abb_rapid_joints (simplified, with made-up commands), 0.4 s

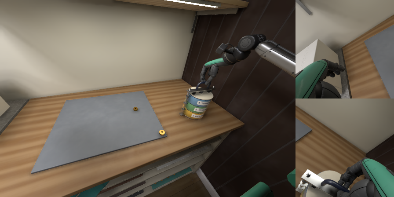R joints 96 90 -70 93 87 -74 10, 492 -508 225, -4 4 -100, 99 -10 -4, 6, tips 15 35 124, 24 56 125, 7 56 126, -10 43 56, -22 41 51. L joints 100 84 -53 124 84 -97 46, 418 331 313, 0 0 -100, -98 -17 0, 96, tips 15 12 123, 21 -106 124, 4 -106 125, -13 -107 122, -28 -104 102. Torso joints 225. Base. Camera 150 -34 460, 74 -32 -59, -36 -93 5
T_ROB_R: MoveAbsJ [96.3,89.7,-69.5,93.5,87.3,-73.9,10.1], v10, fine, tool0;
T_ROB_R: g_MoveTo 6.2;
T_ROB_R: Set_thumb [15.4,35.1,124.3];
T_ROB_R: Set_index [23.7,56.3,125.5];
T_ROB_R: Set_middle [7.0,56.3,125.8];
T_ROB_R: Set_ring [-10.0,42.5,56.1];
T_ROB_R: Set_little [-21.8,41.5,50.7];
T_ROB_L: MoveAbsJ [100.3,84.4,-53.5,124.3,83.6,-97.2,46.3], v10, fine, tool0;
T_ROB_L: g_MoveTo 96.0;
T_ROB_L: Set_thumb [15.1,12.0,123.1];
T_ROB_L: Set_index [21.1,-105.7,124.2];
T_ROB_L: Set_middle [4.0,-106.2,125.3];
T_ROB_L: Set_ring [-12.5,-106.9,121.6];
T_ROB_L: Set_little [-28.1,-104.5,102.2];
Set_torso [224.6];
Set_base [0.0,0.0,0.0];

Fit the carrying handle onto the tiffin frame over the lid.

T_ROB_R: MoveAbsJ [96.3,89.7,-69.5,93.5,87.2,-73.9,10.1], v10, fine, tool0;
T_ROB_R: g_MoveTo 9.6;
T_ROB_R: Set_thumb [15.3,33.8,124.4];
T_ROB_R: Set_index [23.6,58.6,125.7];
T_ROB_R: Set_middle [6.3,58.7,126.1];
T_ROB_R: Set_ring [-10.1,42.7,55.9];
T_ROB_R: Set_little [-21.0,40.7,51.4];
Set_base [0.0,-0.1,0.0];
